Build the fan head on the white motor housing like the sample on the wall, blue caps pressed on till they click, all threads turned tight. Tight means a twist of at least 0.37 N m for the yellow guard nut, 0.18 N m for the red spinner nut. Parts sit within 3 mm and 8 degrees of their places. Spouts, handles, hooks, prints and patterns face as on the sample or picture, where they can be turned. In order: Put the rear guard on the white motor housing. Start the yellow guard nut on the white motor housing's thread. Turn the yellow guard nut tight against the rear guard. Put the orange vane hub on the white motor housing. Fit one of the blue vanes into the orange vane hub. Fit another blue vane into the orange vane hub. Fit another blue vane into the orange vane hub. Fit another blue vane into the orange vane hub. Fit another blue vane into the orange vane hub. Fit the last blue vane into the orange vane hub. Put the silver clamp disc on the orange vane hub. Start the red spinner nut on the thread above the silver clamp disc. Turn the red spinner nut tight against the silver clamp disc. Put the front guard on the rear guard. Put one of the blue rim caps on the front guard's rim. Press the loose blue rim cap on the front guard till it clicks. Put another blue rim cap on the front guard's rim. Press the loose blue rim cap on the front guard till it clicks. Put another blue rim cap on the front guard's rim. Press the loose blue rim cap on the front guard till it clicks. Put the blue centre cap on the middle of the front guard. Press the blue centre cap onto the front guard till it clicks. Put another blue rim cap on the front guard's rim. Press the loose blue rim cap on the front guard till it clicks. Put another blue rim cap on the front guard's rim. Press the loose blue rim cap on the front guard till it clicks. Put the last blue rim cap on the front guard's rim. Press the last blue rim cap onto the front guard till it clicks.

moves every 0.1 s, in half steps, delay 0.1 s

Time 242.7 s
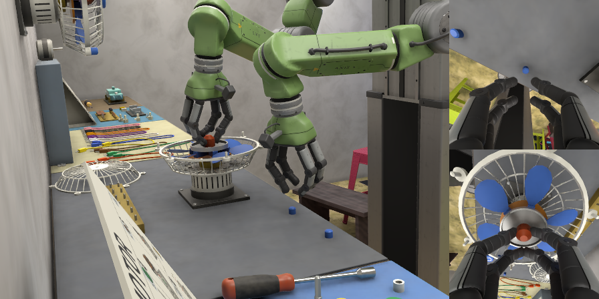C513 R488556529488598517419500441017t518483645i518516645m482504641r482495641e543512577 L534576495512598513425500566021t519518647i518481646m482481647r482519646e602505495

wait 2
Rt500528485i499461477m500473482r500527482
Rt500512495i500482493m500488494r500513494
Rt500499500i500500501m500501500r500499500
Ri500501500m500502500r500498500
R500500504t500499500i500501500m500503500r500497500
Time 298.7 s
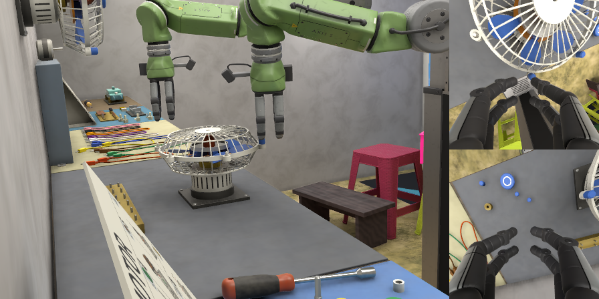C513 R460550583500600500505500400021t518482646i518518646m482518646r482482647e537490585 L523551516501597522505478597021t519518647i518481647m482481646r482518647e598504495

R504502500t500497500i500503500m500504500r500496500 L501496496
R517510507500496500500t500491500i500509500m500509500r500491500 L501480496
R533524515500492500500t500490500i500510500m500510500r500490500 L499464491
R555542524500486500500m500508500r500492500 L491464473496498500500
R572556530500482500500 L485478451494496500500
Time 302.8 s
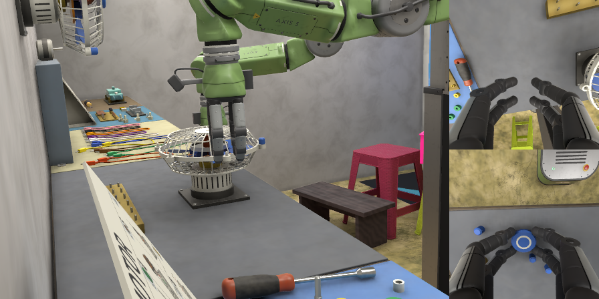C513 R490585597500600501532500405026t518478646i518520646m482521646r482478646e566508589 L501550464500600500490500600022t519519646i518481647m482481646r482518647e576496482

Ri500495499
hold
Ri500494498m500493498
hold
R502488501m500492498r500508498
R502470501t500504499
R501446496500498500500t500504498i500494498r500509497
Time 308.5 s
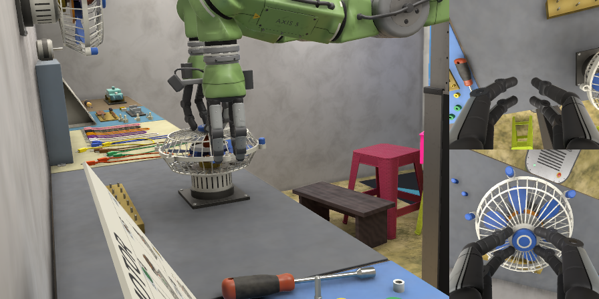C513 R490548527500600500563500422036t518473646i518525646m482525646r482474646e556497566 L501550464500600500490500600022t519519646i518481647m482481646r482518647e576496482

R502498501i500503501m500503501r500498501
R503484499i500500501
R503470493i500498500m500499500r500502500
R507474477
R509492465m500498500
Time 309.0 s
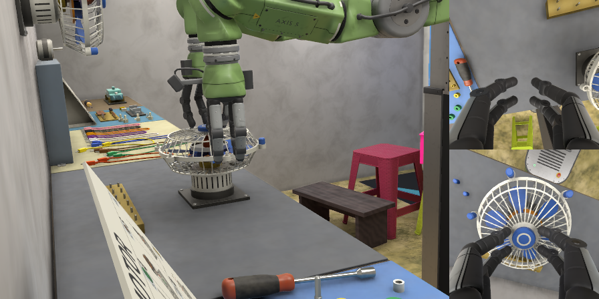C513 R490546526500600500563500422043t518471647i518531647m482531647r482469647e555496566 L501550464500600500490500600022t519519646i518481647m482481646r482518647e576496482

R510504463
R508504469
R505502482498498499500
hold
hold
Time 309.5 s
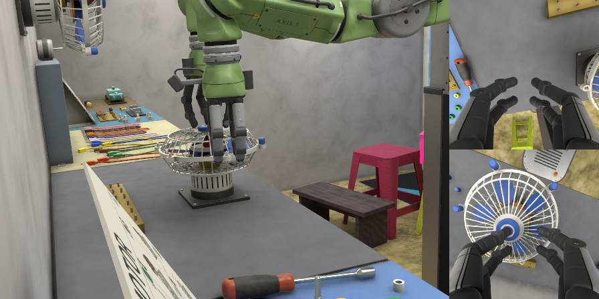C513 R491546518500600500563500422042t518471647i518530647m482529647r482470647e554496562 L501550464500600500490500600022t519519646i518481647m482481646r482518647e576496482

hold
hold
R502502501500502500500
R502506501
R504512501
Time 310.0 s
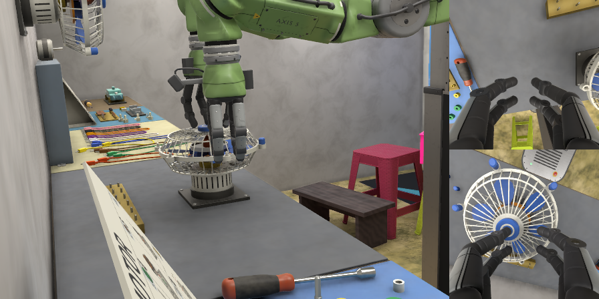C513 R491546518500600500563500422042t518471647i518530647m482529647r482470647e554496562 L501550464500600500490500600022t519519646i518481647m482481646r482518647e576496482

R505518504
R507526505t500499500
R508534507
R508540507
R510544508t500498502
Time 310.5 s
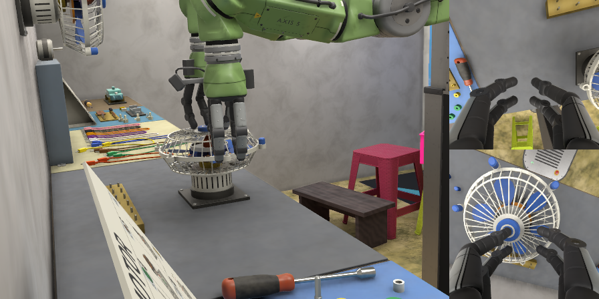C513 R491547519498600501563501422041t518472645i518530647m482529647r482470647e554496562 L501550464500600500490500600022t519519646i518481647m482481646r482518647e575496482

Rt500496504
R510540506
R509528504t500495505 L497500501
R508516501t500494505
R504502500
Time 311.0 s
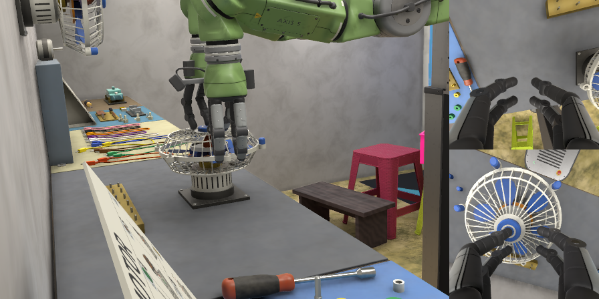C513 R491547519498600502563503422041t518473645i518530647m482529647r482470647e554496562 L501550464500600500490500600022t519519646i518481647m482481646r482518647e575496482

R503492499
R502482501
R501476503
R503480503t500501499
Rt500503498
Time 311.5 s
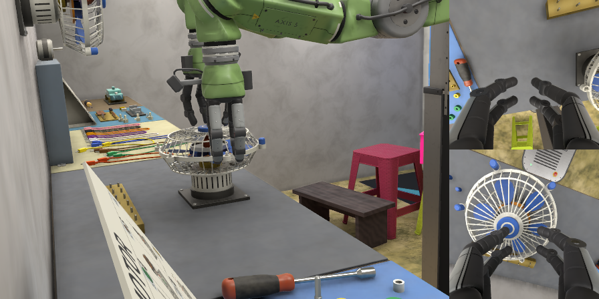C513 R491544518500600500563500422046t518468649i518530647m482529647r482470647e554495562 L500550464500600500490500600022t519519646i518481647m482481646r482518647e576496482

Rt500503498
hold
R500498504t500505499i500497500m500497500r500503500
R500496522501504503500t500506500i500491500m500491500r500509500
R500494543501508503500t500506500i500489500m500493500r500511500
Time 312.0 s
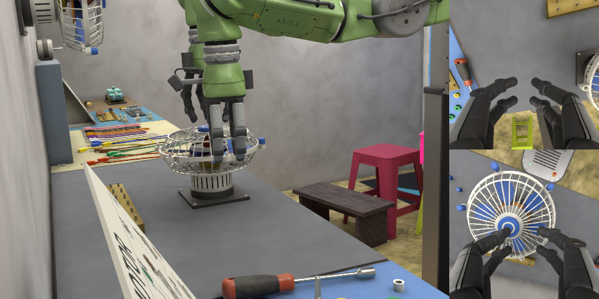C513 R491543518500600500563500422041t518472647i518529647m482529647r482471647e554494562 L501550464500600500490500600022t519519646i518481647m482481646r482518647e576496482

R499494568499512504500t500505500i500495500m500495500r500506500
R496496588499516504500i500498500
R495500601500518504500t500505498i500495498m500493498r500506498e525506546 Le496502499
R494502609500518504500t500502500i500498500m500497500r500502500
R493504611500520504500t500502499i500497499m500497499r500504499
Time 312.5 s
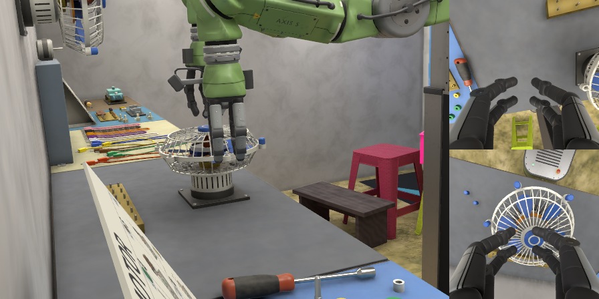C513 R490542536497600499554501416025t518480646i518520647m482521647r482480647e559497571 L501550464500600500490499600022t519519646i518481647m482481646r482518647e576496482

R493506611500520506500t500505499i500493498m500494498r500507498
R494512609500520506500t500501500i500499500m500499500r500501500
R494520609500518504500t500503500i500495499m500495499r500505499
R496532606500518504500t500498502i500504502m500503502r500496502
R495544601500518504500t500498501m500503501r500496501
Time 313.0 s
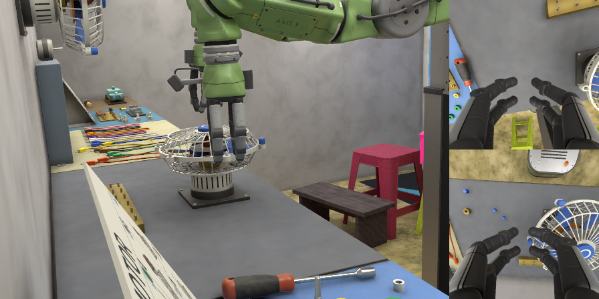C513 R488544564492600499538502408016t518483646i518515645m482516645r482485646e566500582 L501550464500600500490500600022t519519646i518481647m482481646r482518647e575496482

R495554597500518506500
R495556597500518506500e514524520
R495556595500518506500e510520519
R495556595498516506500e504520519 Le498494499
R495556595498516506500e499520519
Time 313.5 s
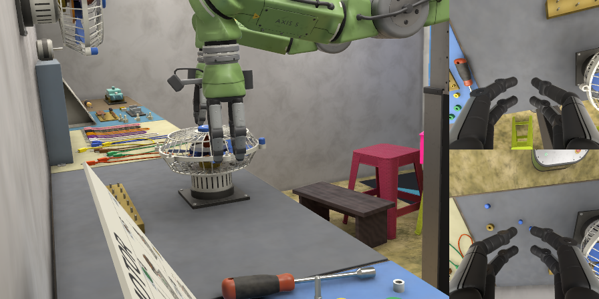C513 R486558589488599499523502403021t518481647i518518647m482519646r482482647e570507587 L501550464500600500490500600022t519519646i518481647m482481646r482518647e575496482

R495554595498516506500
R496554588500516504500
R495548580500514504500
R500542556500510504500
R500532532501506503500
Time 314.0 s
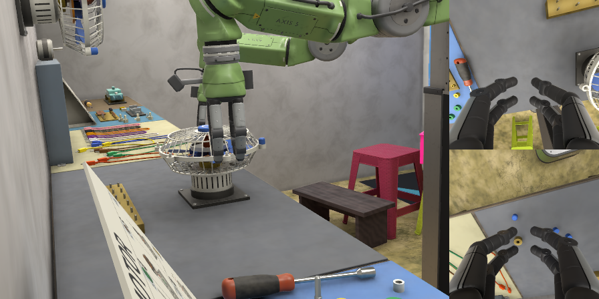C513 R484572613484599499510500400021t518481647i518518647m482519646r482482647e569511592 L501550464500600500490500600022t519519646i518481647m482481646r482518647e576496482

R502518511
R501506503500502500500
R503498499
hold
hold
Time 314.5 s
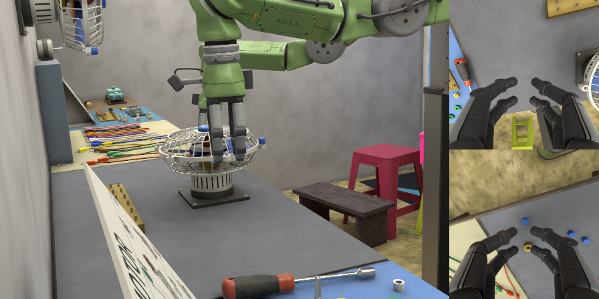C513 R484576617483599499506500400021t518481647i518518647m482519646r482482647e568513594 L501550464500600500490500600022t519519646i518481647m482481646r482518647e576496482

hold
R501498498
hold
R501496498
hold
R503498499
hold
